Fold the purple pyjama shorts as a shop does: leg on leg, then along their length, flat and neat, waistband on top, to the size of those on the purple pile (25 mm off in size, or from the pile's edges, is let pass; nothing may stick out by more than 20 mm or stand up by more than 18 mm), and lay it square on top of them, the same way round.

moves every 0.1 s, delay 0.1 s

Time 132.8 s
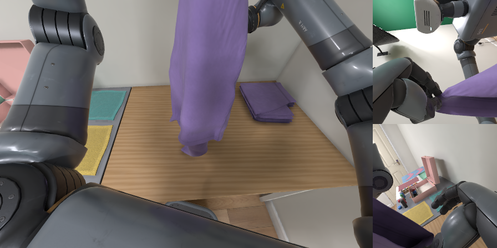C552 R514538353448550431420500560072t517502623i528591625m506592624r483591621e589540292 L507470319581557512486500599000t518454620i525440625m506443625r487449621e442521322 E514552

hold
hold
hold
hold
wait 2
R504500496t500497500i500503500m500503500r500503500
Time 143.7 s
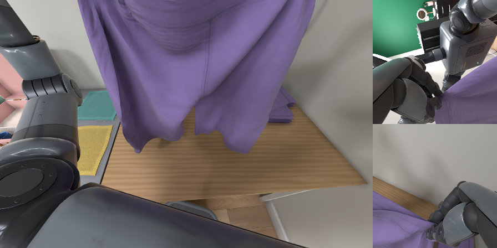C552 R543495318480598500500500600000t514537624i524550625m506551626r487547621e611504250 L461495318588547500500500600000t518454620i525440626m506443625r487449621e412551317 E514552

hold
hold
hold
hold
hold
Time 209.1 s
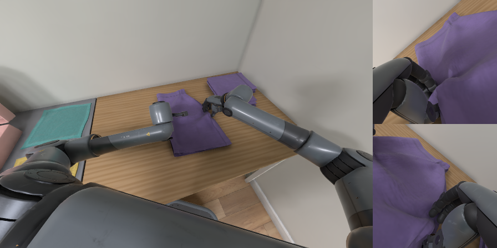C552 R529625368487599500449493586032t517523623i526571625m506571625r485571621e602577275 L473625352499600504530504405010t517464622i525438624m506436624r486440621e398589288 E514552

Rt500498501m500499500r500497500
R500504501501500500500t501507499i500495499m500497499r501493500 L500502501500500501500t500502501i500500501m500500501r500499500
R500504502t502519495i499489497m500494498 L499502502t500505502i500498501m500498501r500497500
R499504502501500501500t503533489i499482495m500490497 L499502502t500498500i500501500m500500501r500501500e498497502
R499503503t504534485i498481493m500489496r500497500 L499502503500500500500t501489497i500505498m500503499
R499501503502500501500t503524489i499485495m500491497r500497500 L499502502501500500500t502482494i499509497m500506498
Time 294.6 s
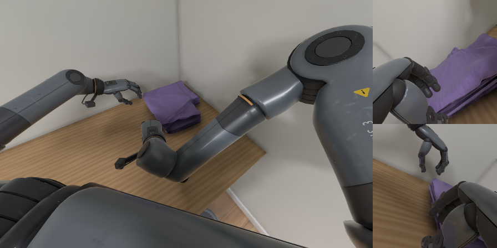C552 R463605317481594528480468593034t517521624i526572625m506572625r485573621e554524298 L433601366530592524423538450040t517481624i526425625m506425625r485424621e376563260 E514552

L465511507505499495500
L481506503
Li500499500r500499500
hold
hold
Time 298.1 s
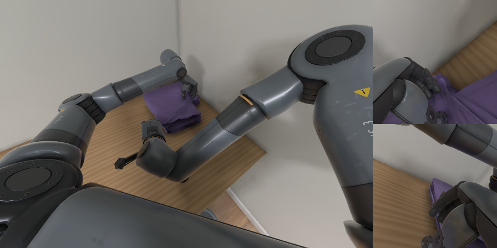C552 R463605317482594529480468593034t517521624i526572625m506572625r485573621e555524299 L501611385488599493417486446031t517478624i526430625m506429624r485429621e420568317 E514552

hold
Lm500499501
L501502500
L503502501i500498500
L503503502
L503502502t500500499m500497500
L504502501m500496501
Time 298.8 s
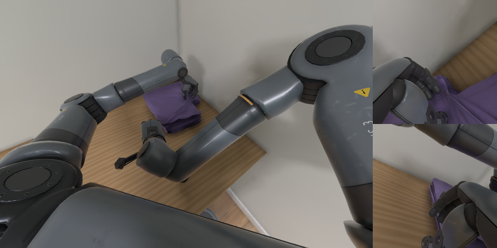C552 R463605317482594529480468593034t517521624i526572625m506572625r485573621e555524299 L502612385488599493417486446030t517478624i526431624m506431624r485429621e421568318 E514552

L504502501i500496501
L504502501t500499500m500496501
L503502501i500495501
hold
hold
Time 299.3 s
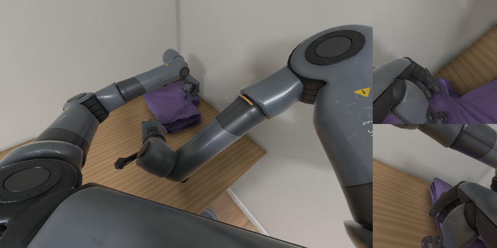C552 R463605317482594529480468593034t517521624i526572625m506572625r485573621e555524299 L504611386488599493417486446031t517477623i526430624m506429624r485429621e422568318 E514552

hold
L501490500i500495501
L500479502e499487503
L493480511i500498500
L486488520i500502500m500502500
L484492524t500501500i500503499
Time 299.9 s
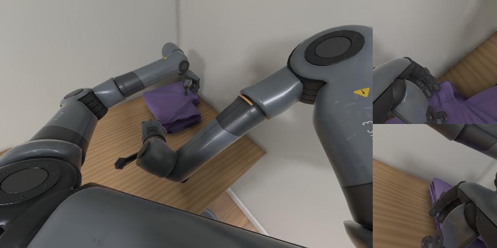C552 R463605317481594528480468593034t517521624i526572625m506572625r485573621e554524298 L503606388488599492417486446034t517477623i526425625m506427625r485429621e422565319 E514552

L483493526
L481496530501501501500i500502500
L479500532
L477501535502500502500
L478503534502500502500
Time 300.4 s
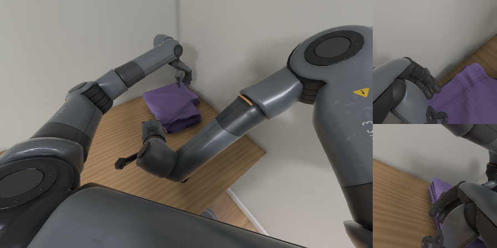C552 R463605317482594528480468593034t517521624i526572625m506572625r485573621e554524298 L493603403487599493417485446032t517478623i526429625m506429625r485429621e428561322 E514552

L484510524
L491517513501500501500
L496519505
L499517501
L500511500
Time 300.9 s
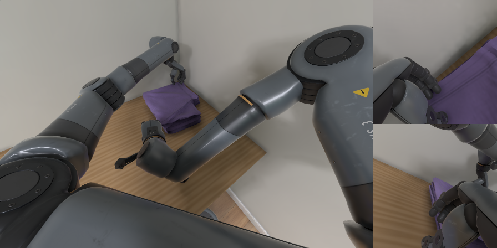C552 R463605317482594528480468593034t517521624i526572625m506572625r485573621e554524298 L485610414485599494417484446032t517478623i526429625m506429625r485429621e437560324 E514552

hold
hold
Li500498500m500499500
hold
L500502501
L501502503m500499500
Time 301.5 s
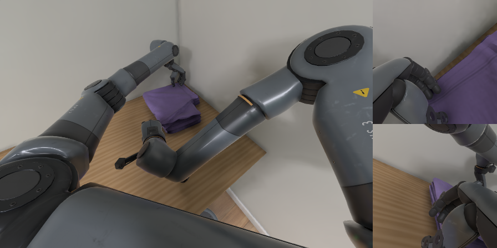C552 R463605317482594528480468593034t517521624i526572625m506572625r485573621e554524299 L485612414485599495417485446032t517478623i526430625m506429624r485429621e437561324 E514552

L501502504i500498500
L501502504
L501503502i500497500
L500503501
Lr500502500
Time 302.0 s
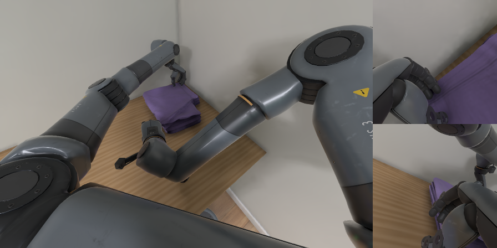C552 R463605317482594528480468593034t517521624i526572625m506572625r485573621e554524299 L486612416485599495417485446032t517478623i526430624m506429624r485429621e440560325 E514552

Lt500496500i500501500m500501500r500505500
Lt501492499i500504500m500502500
Lt501490498i500505499
Li500504500m500502500r500503500
L499497499t500499500i500501500r500503500
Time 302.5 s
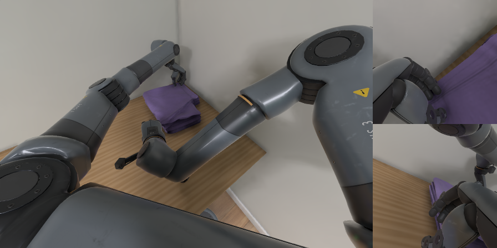C552 R463605317481594528480468593034t517521624i526572625m506572625r485573621e554524299 L486613416485599495417485446022t518471622i525433624m506431624r486433621e440560325 E514552

L499484499t500502501
L496475497500500499500
L490476491502500497500t500503501i500498501m500499501r500497500
L483482485503500495500t499506501i500495501m500496501r499493500e456503489
L480485483504500494500t499507501i501494501m500495501r499491500
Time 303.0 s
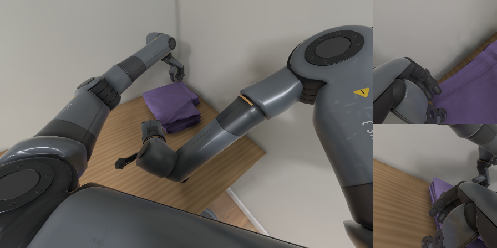C552 R463605317481594528480468593034t517521624i526572625m506572625r485573621e554524298 L483604413488599497417488446024t517473623i525432624m506432625r486434621e433559324 E514552

L479488482504500494500i500496500m500496500
L474494479504500493500t500504500i500497500m500497500r500496500
L469498477504500492500
L466499477504500492500t500503500i500498500m500498500r500498500
L466499477504500492500t500503500i500497500m500498500r500498500
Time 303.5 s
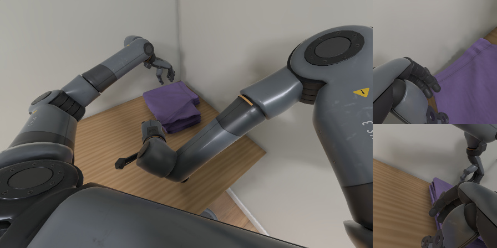C552 R463605317481594528480468593034t517521624i526572625m506572625r485573621e554524298 L469599402501600505416504445037t517480624i526426625m506426625r485426621e408562312 E514552

L467499477504500492500i500498500r500498500
L468499478505501493500t500502500i500498500m500498500r500498500
L467499478505501493500
L467500477504500492500t500502500i500498500m500498500r500498500e473488465
L467500478504500492500
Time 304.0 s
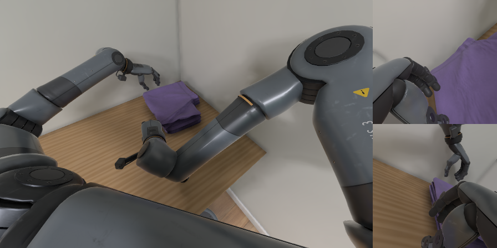C552 R463605317481594528480468593034t517521624i526572625m506572625r485573621e555524298 L451599390515598515418521447043t516483624i526423625m506423625r485423621e389561293 E514552

L467501478504500493500t500502500i500498500m500498500r500498500
L466505477504500493500
L465509477504500493500t500502500i500498500m500498500r500498500
L465511477505500493500
L464512477505500493500t500503500i500498500m500498500r500498500
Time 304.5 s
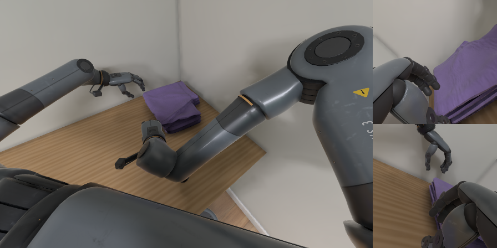C552 R463605317481594528480468593034t517521624i526572625m506572625r485573621e555524298 L433600378528593524422537449048t516485624i526421625m506421625r485421621e378557273 E514552

L462512477504500493500
L468510480503500495500
L482507489502500497500
hold
hold
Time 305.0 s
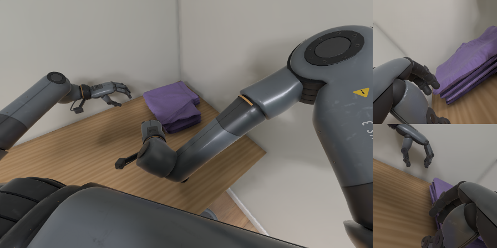C552 R463605317482594528480468593034t517521624i526572625m506572625r485573621e555524299 L419604369537588531426548452051t516488624i527420625m506419625r484419621e377568258 E514552

hold
R497492497499500499500t500496500i500504500m500504500r500504500 L497494494498500502500t501502500i500497500m500497500r500497500
R494485494498500499500t500498500i500502500m500502500r500502500 L493487488497500504500
R493482492497500498500t500493500i501507500m500507500r499507500 L491484486498500504500t500504500i500496500m500496500r500495500
R493482493497500498500t500498500i500501500m500502500r500501500e496487496 L491484487498500504500t500502500i500498500m500498500r500498500e496486490
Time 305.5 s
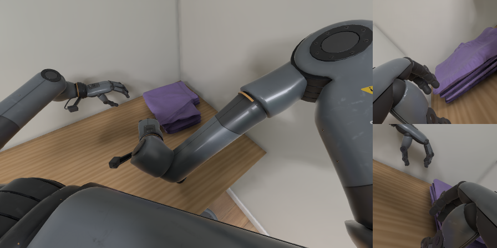C552 R461602315483595526480470593039t517519624i526575625m506575625r485575621e554523298 L417601366533590528425543451055t517489624i527417625m506417625r484417621e376565256 E514552

R493483494497500498500t500494500i501506500m500506500r499506500 L492485488497501504500t500505500i500496500m500496500r500496500e497487492
R493483494497500498500t500499500i500501500m500501500r500501500 L492485488497501503500t500502500i500498500m500498500r500498500e498490493
R493484495497500498500t500493500i501507500m500506500r499506500 L491485488497500503500t500505500i500495500m500495500r500496500e498491491
R493485497497500498500t500498500i500501500m500501500r500501500 L491485488498500504500t500503500i500497500m500497500
R493485498496500498500t500493500i501506500m500506500r499506500 L491486489498500504500t500505500i500496500m500496500r500496500
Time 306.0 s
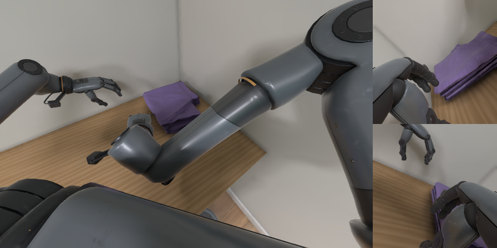C552 R458593312487597521479477595053t517512624i527582625m506581625r484581621e552517296 L412593359527593524422536449066t517494624i527412625m506412625r484412621e374559251 E514552

R492485498496500498500t500498500i500502500m500502500r500502500 L491486489497500503500t500503500
R493485498497500498500t500493500i501507500m500507500r499507500 L492486489497500503500t500504500i500496500m500496500r500496500
R493485498497500497500t500498500i500502500m500503500r500503500 L491486489498500503500t500503500r500497500
R493485497497500497500t500493500i501507500m500507500r499507500 L491486489498500503500t500503500i500497500m500496500r500496500
R493487497497500498500t500492500i501508500m500508500r499508500 L492486490498500503500t500502500i500498500
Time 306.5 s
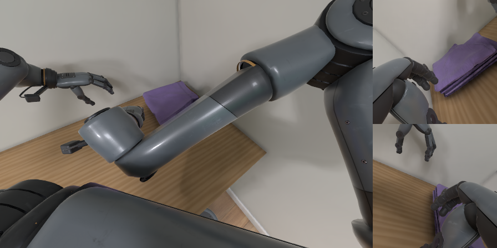C552 R454584310491599514478485596064t516506624i527587625m506587625r484588621e551513294 L407585353521596520420529448076t517500624i528407625m506407625r483407621e374557247 E514552

R496492499i501507500 L495492494498500502500
L499497498
Rr500501500
hold
hold
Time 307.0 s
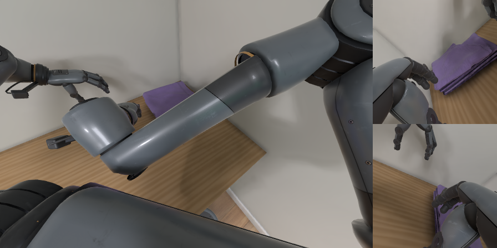C552 R452582310492599512478487597080t516498624i528595625m506595625r483595621e549512294 L405582351519596518419526447079t516501624i528406625m506405625r483405621e374557245 E514552

hold
L500500500
hold
hold
hold
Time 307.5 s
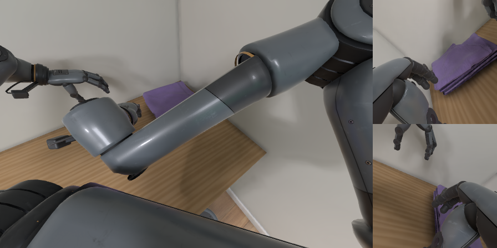C552 R452582310492599512478487597080t516498624i528595625m506595625r483595621e549512294 L405582351519596518419526447079t516501624i528406625m506405625r483405621e374557245 E514552

hold
hold
hold
hold
hold
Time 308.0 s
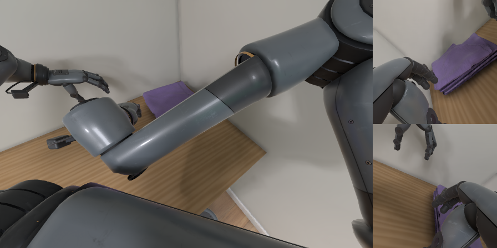C552 R452582310492599512478487597080t516498624i528595625m506595625r483595621e549512294 L405582351519596518419526447079t516501624i528406625m506405625r483405621e374557245 E514552

done
